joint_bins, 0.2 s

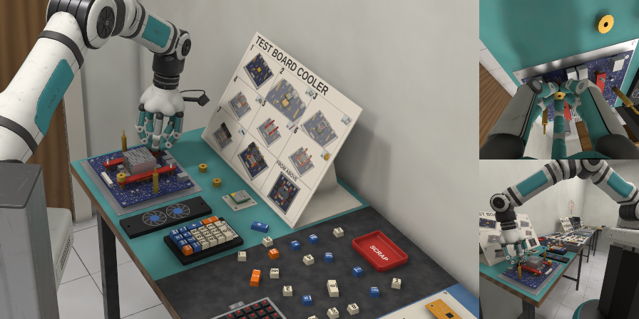R joints 21 54 71 4 66 -167, 644 -200 51, -16 13 -98, -79 57 21, 15, tips 0 -15 146, 15 -4 145, 9 13 147, -10 13 147, -15 -5 145. Torso joints 708. Base. Camera -953 -409 1085, 83 1 -56, 3 -100 4

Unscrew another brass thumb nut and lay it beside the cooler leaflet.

128 128 128 127 129 125 0 128 126 129 131 127 130 129 130 130 128 130 129 126 128 129 128 128 128 128
